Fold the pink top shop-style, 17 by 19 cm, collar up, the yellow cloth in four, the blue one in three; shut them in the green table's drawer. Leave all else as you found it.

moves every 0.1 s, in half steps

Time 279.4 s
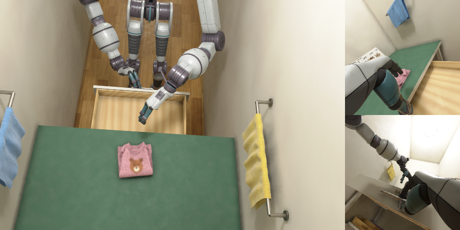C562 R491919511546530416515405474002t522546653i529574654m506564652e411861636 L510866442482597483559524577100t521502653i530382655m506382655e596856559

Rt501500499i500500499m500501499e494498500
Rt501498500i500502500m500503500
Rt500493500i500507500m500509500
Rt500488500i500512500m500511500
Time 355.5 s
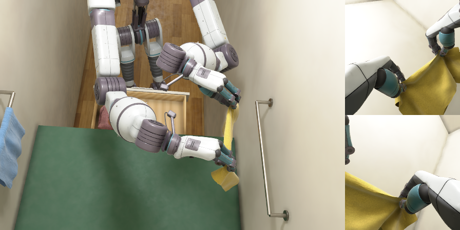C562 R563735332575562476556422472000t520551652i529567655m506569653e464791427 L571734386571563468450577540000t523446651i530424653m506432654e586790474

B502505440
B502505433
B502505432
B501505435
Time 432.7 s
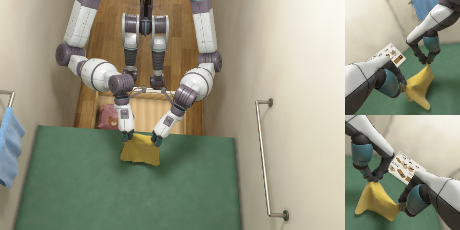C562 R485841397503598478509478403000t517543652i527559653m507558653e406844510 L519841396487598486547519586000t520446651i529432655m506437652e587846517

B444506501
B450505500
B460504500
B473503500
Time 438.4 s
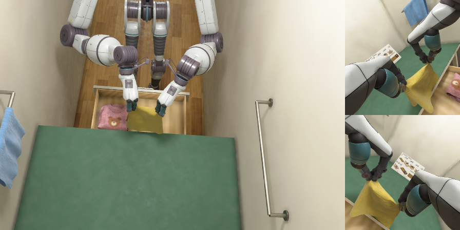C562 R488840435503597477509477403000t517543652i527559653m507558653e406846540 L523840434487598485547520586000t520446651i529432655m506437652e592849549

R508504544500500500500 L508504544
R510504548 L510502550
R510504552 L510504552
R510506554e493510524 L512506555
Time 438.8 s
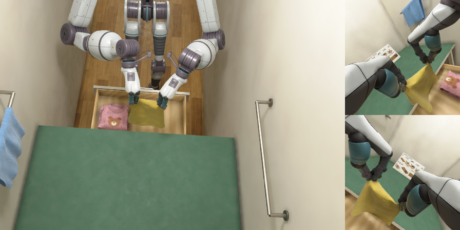C562 R490841446503597477509477403000t517543652i527559653m507558653e405849546 L525841445487598485547520586000t520446651i529432655m506437652e596852557

R512508557e493510526 L514508557
R514510559e497514530 L512512557
R512514559e497516532 L512516559
R514524559e496518538 L514524559
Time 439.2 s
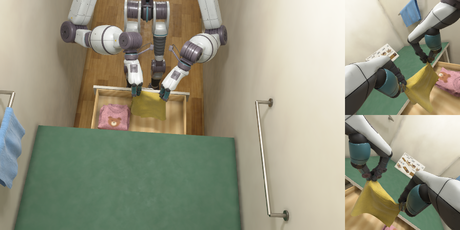C562 R492843459503597477509477403000t517543652i527559653m507558653e403852552 L528843457487598485547520586000t520446651i529432655m506437652e601854568

R514532557e496518542 L514532557
R514538553e494516544 L514538553
R512546551 L512544551
R508544542 L508544542
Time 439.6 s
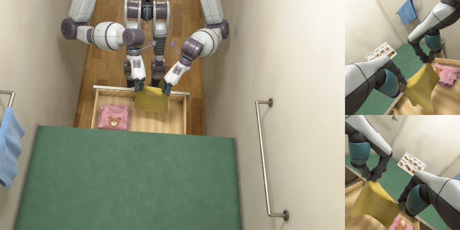C562 R495850469503597477509477403000t517543652i527559653m507558653e402856562 L530850468487598485547520586000t520446651i529432655m506437652e605857583

R507540534 L507542536
R505540528 L505540528
R503538522 L503538522
R501536518 L501536518
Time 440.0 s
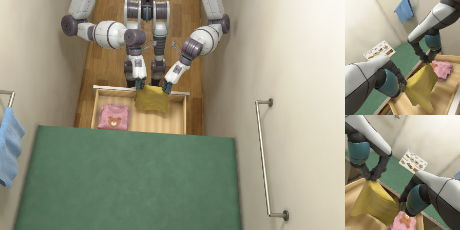C562 R496859476503597477509477403000t517543652i527559653m507558653e401858571 L531859475487598485547520586000t520446651i529432655m506437652e607858593

R503534514 L501534514e497506532
R502530512 L502532512
R502528510e491500516 L502528510
R500526508e491498514 L502526508
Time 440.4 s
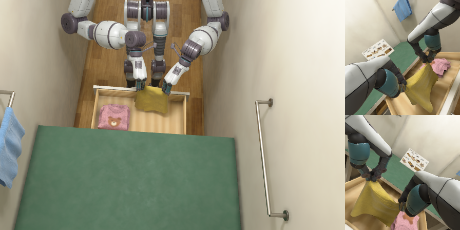C562 R496866480503597477509477403000t517543652i527559653m507558653e399858575 L532866479487598485547519586000t520446651i529432655m506437652e607859599

R500524508e493500514 L502524506
R500516506 L500514504
hold
R500498498 L500498500
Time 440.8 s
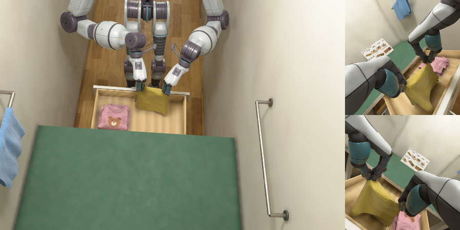C562 R496870481503597477509477403000t517543652i527559653m507558653e399859577 L532870480487598485547519586000t520446651i529432655m506437652e607859602

hold
hold
hold
hold
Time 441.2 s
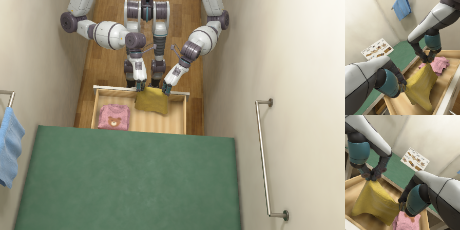C562 R496870481503597477509477403000t517543652i527559653m507558653e399859577 L532870480487598485547519586000t520446651i529432655m506437652e607859602

hold
hold
hold
hold
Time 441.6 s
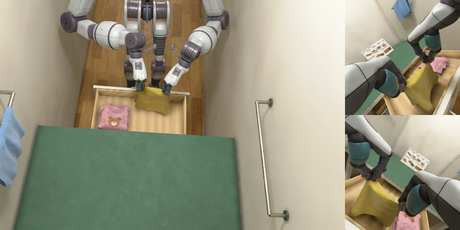C562 R496870481503597477509477403000t517543652i527559653m507558653e399859577 L532870480487598485547519586000t520446651i529432655m506437652e607859602

hold
hold
R500500502
R500500506 L500500506
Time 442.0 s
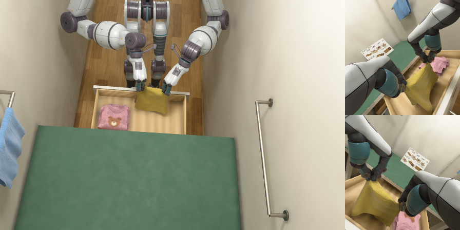C562 R496870481503597477509477403000t517543652i527559653m507558653e399859577 L532870480487598485547519586000t520446651i529432655m506437652e607859602

R500502510 L498502510
R498502512 L498504512
R498504512 L499504514
R500506512 L500504512
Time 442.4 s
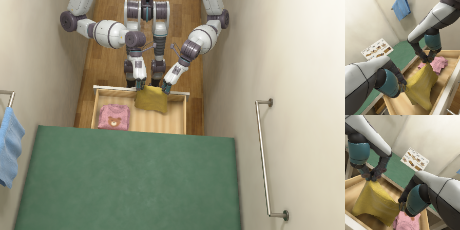C562 R496871483503597477509477403000t517543652i527559653m507558653e398859579 L532870482487598485547519586000t520446651i529432655m506437652e607859604

R500506512 L500506510
R500506510 L500506510
R500508510 L500506510
R500508510 L500508510
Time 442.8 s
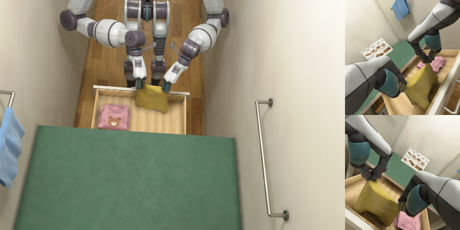C562 R496872485503597477509477403000t517543652i527559653m507558653e397859581 L531871484487598485547519586000t520446651i529432655m506437652e608859607

R500510508 L500512510
R502514508 L500514510
R502516508 L502516508
R500514504 L502514504
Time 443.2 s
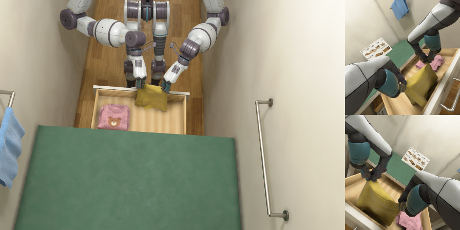C562 R496875487503597477509477403000t517543652i527559653m507558653e397859584 L531874487487598485547519586000t520446651i529432655m506437652e608859610

R498512500 L500512500
R498512494 L498512494
R500510488 L498512488
R501508480e501498486 L499510480
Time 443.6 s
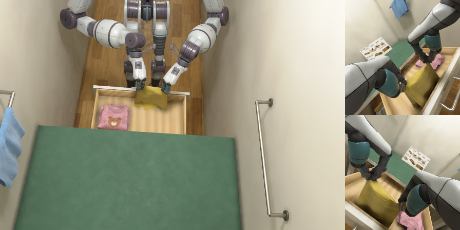C562 R496878486503597477509477403000t517543652i527559653m507558653e397859584 L531877485487598485547519586000t520446651i529432655m506437652e607859609

R499506476498500500500e499496484 L499506476498500500500
R499508472e501498484 L499506472
R499508470 L499508470
R499508470498500500500 L499508468498500500500
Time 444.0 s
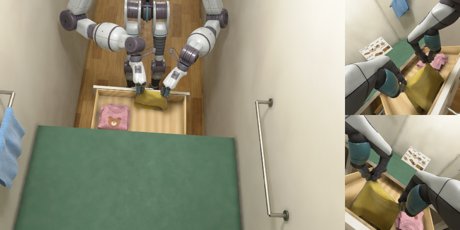C562 R496879481503597477509477403000t517543652i527559653m507558653e397859581 L531879480487598485547520586000t520446651i529432655m506437652e606860605

R499508468 L501508468
R499512472498500500500 L499512472498500500500
R499514474 L499514474
R499514476496500500500 L499514476496500500500
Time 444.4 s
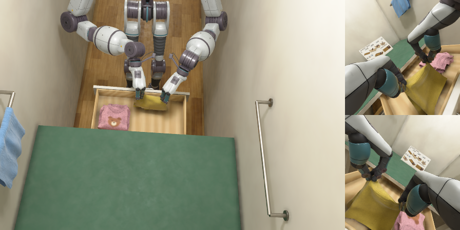C562 R496882474503597475509475404000t517543652i527559653m507558653e399859578 L531881473487598484547521586000t520446651i529432655m506437652e604860600

R499514474494500500500 L501514476494500500500
R501516476494500500500 L499518476494500502500
R499518476494500500500e500498492 L499518474494500502500
R499520476494500500500 L499520476494500500500
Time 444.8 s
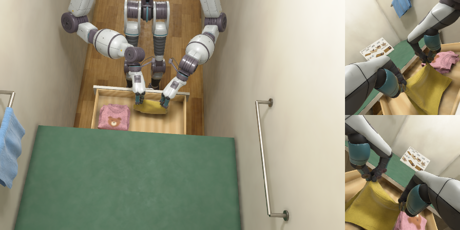C562 R496885469503596472509472405000t517543652i527558653m507558653e399859577 L531885467486597480547524585000t520446651i529432655m506437652e603861598

R499520474494500500500 L499520476494500500500
R501522476494500500500 L499520476492500500500
R499522476492500500500t507526491 L501520476492498500500
R499520478492500500500 L501520478492498500500m500503499
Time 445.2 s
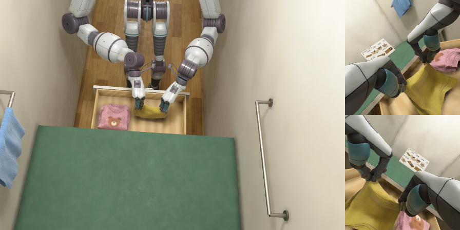C562 R496889463503595468509468406000t517543652i527558653m507558653e401859576 L531889463487596476548528583000t520446651i529432655m506437652e601861597

R499520478492500500500 L499520478492500502500
R501520478492500502500 L499520478494500502500
R501522478494500502500 L499522478494500500500t504480492
R499522478494500500500 L501522478492500500500
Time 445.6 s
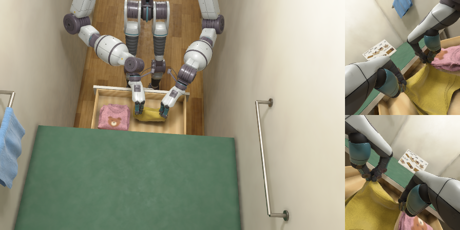C562 R496894458502593463509463408000t517543653i527558653m507558653e403860576 L531893457486595471547532582000t520446651i529432655m506438652e600862595

R499520480492500500500 L499520480492500500500
R501520482492500500500e504500498 L499520482494500500500
R499520482494500500500e504500496 L499518482494500500500i500519492
R499520482494500500500 L501518480494500502500
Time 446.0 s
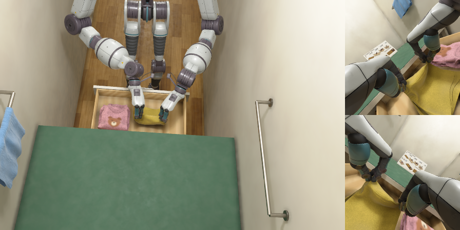C562 R495898453502591458509458410000t517543653i527558653m507558653e404861576 L531898452487593466547536580000t521446651i530432655m506438652e598862594

R501522484494498500500 L501522482494500502500
R501518484494500500500 L501518484494500500500
R499516484496500500500 L499518486494500500500t504482492i497514494
R499518486496500500500 L498518488494500500500
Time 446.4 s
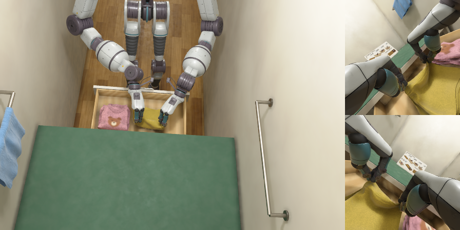C562 R495903449502589454509454411000t517543653i527558653m507558653e406862576 L531902448486591462547540579000t520444651i531436654m506437652e598862592

R498516488496500500500 L498518488496500500500
R500516490496500502500 L500516488496500500500i499516493
R500514488496500500500 L500516488
R500516488496500500500 L500514490498500500500
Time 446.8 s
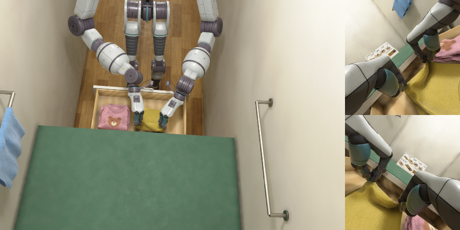C562 R495906447502588452509452413000t517543653i527558653m507558653e409862576 L531906446486590459547542578000t519444651i529435654m506436652e597862591

R498516490 L500514490498500500500
R498514492498500500500 L500514492496500500500
R498512492498500500500 L498512492
R500512492498500500500e504500496 L498512494
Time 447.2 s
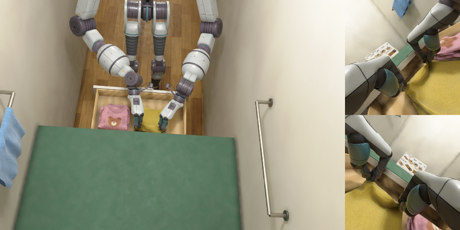C562 R495909445502587451509451414000t517543653i527558653m507558653e410863576 L531909444486590458547543577000t519444651i529435654m506436652e596862589

R500510492e504500494 L500510492498500500500
R500510494498500500500e506502498 L500512494
R500512494498500500500e506502500 L500512494
R500510494e506502498 L500508494498500502500
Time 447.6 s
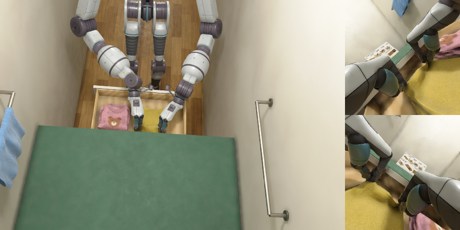C562 R495912443502586449509449414000t517543653i527558653m507558653e412863576 L531912442486589457547544576000t519444651i529435654m506436652e596862588

R500508494498500500500e506502498 L500508494
R500512496 L500512496498500500500
R500508494498500500500 L500508494
L500506496
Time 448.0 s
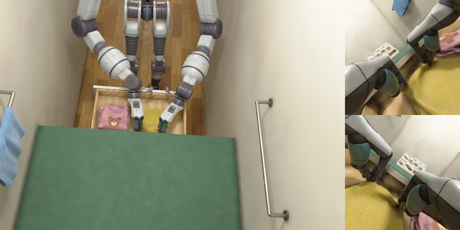C562 R495914442502586449509449415000t517543653i527558653m507558653e413864575 L531913441486588456547545576000t519444651i529435654m506436652e596862587

hold
hold
R500502500
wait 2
R498502500
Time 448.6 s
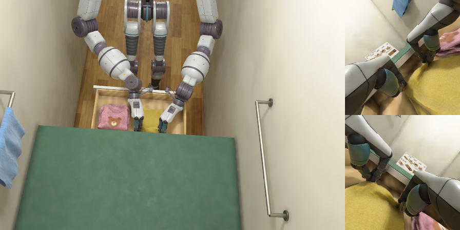C562 R495914442502585448509448415000t517543653i527558653m507558653e413864575 L531914441486588456547545576000t519444651i529435654m506436652e596862587

R498504500 L500502502
hold
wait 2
R500502500
R500496502 L500494502
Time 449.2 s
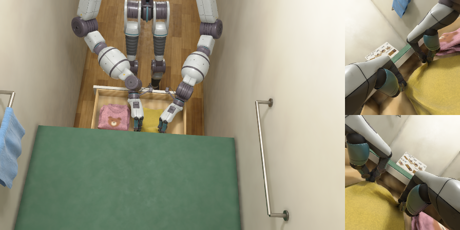C562 R495914442502585448509448415000t517543653i527558653m507558653e413864575 L531914441486588456547545576000t519444651i529435654m506436652e596862587

R500486506502500500500 L500484506502500500500
R500478510504500500500 L500476510504500500500
R500472510 L500472510e494504512
R502472510504500500500 L502474510504500500500e494504512
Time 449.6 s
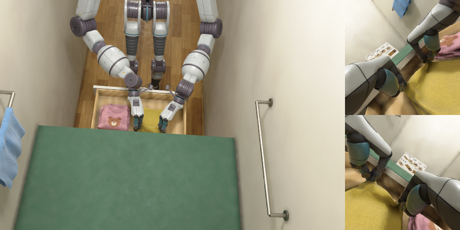C562 R495910443502586450509450414000t517543653i527558653m507558653e411863576 L531909443486589457547544576000t519444651i529435654m506436652e596862589

R502472510504500500500 L500474510e498502508
R500470510504500500500 L500470508504500498500e502500506
R500470510504500500500 L502468508504500498500e504500502
R500466508504500500500 L500464508504500500500e504498500
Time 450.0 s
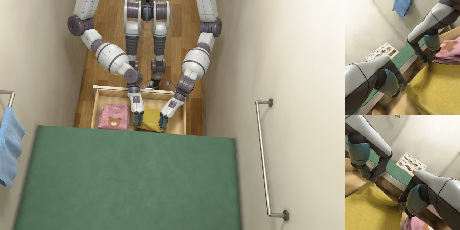C562 R495904446502588452509452413000t517543653i527558653m507558653e408862575 L531903445486590460547542578000t519444651i529435654m506436652e596863590

R500462508506500500500 L500464508506500500500t505485493i501514494e504498500
R500456506506500500500 L500458506506500500500t504492496i501509497m500501500e504498496
R500458508506500500500 L500458508506500500500t502499499i501503499m500498501e506498494
R498456508506500500500 L500454508506500500500t501505501i500499501m499496502e506496492
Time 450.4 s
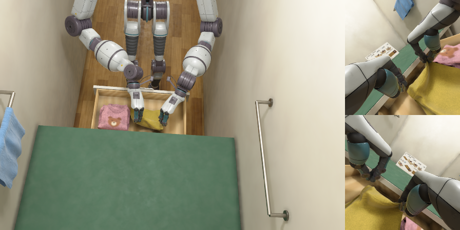C562 R495896447502589455509455411000t517543653i527558653m507558653e405860573 L531896447486592463547539579000t519445651i531436654m506436652e597862590

R498450506508500500500 L498448506506500500500i500498501
R498446506508500500500 L496446506508500500500i500499500
R498444506508500500500e487488475 L496448506508500498500
R496440504508500500500e487486471 L498442504508500498500t502492497i499506498m501503499
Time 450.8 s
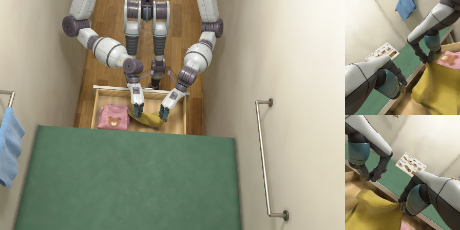C562 R495884449502592461509461409000t517543653i527558653m507558653e402858568 L530883449486594468547534581000t520449652i531434655m505433654e598861587

R496438502508500500500e489486470 L498436502508500500500t503483493i499512495m501506497
R496434498508500500500e493486466 L496432500508500500500t503479491i499514494m501507497
R494430496508500500500e496484462 L494430496508500500500t502487495i499509496m501504498
R494424492508500500500e500482456 L494426490508500500500t501496498i499503498m500501500
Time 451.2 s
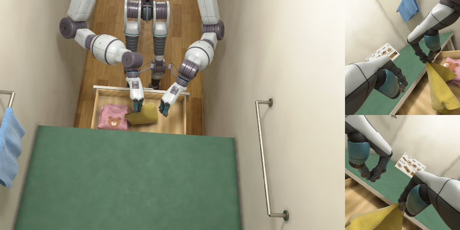C562 R493869449502594466509465407000t517543653i527558653m507558653e400855561 L529869449487595473547530583000t520445650i532436654m506436653e599859580

R494422488510500500500e502480452 L495422486510500500500t500503501i499499501m500498501
R493424484510500500500e506480448 L493424484510500498500t500505501i500498501m500497501
R493424480508500500500e506478446 L493424480508500498500m500498501
R493432478508500500500e508478448 L491434478508500500500
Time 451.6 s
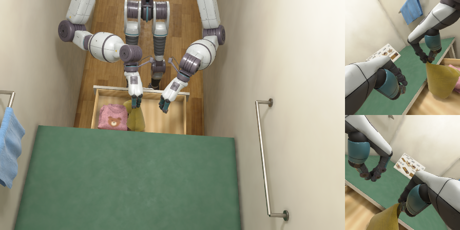C562 R492853447502596472509472405000t517543653i527558653m507558653e401850551 L528852446487597479547524585000t519450651i532434655m506433654e598855567

R493436472e508476450 L491438472506500500500t502492498i499506498m500503499
R494444462504500498500 L492444462504500500500t503482494i498512495m500506497
R490450450506500500500 L490450450504502500500t503478491i498515493m501507496
R489452433 L491452436504500500500t502487495i499509496m501504498
